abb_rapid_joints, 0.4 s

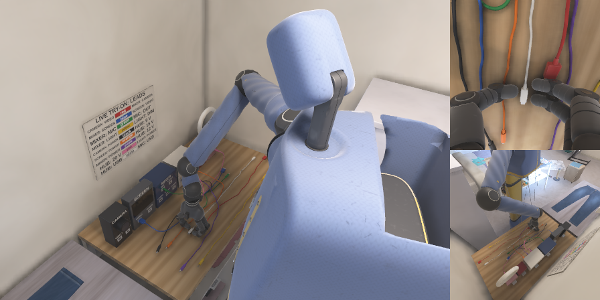R joints 66 64 -116 115 -48 -28 -35, 462 -395 1, 1 2 -100, -98 21 -1, 22, tips 0 -23 158, 15 21 159, -15 21 159. Torso joints 914. Base. Camera 96 514 1234, 19 -76 -61, -96 -28 4
MoveAbsJ [66.4,63.7,-115.6,115.5,-48.1,-27.9,-34.8], vmax, fine, tool0;
g_MoveTo 21.7;
Set_thumb [0.0,-23.2,157.9];
Set_index [15.2,20.6,158.9];
Set_middle [-15.2,21.4,159.4];
Set_torso [913.9];
Set_base [0.0,0.0,0.0];

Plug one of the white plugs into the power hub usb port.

MoveAbsJ [66.2,64.0,-115.7,115.4,-47.7,-27.9,-35.3], vmax, fine, tool0;
g_MoveTo 15.4;
Set_thumb [0.0,-19.1,159.0];
Set_index [15.2,17.7,161.0];
Set_middle [-15.2,17.5,160.5];
